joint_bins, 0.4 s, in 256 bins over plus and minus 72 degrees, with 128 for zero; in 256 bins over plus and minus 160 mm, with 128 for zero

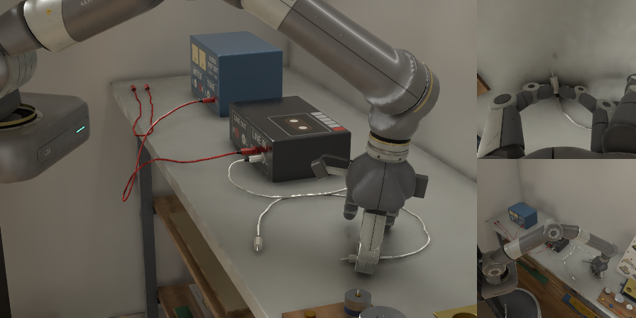R joints -4 58 -23 63 -4 84 -138, 721 -93 4, -14 2 -99, -9 100 3, 8, tips 0 -17 158, 30 125 157, 0 14 160, -30 121 160. Torso joints 715. Base. Camera 831 -1179 571, -25 90 -35, 96 27 -1

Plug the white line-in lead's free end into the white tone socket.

128 128 128 128 128 128 128 0 128 133 124 128 119 135 128 120 122 128 118 136 128 128 128 128
